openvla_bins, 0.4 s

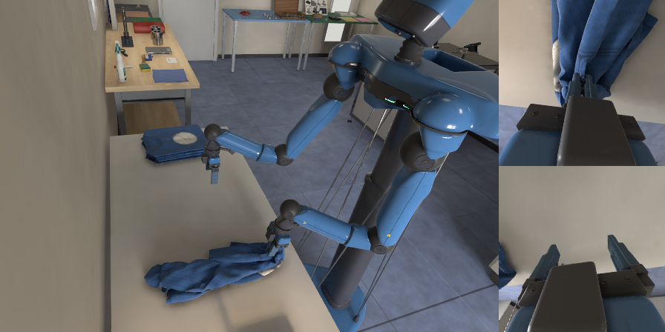R -174 38 1456, -10 79 60, -32 -60 74, 94. L 83 335 1245, -28 80 53, -32 -59 74, 10. Base. Camera 1061, 10 -79 -60

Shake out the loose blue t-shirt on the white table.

128 128 128 128 128 128 255 157 137 148 131 134 121 14 128 128 128
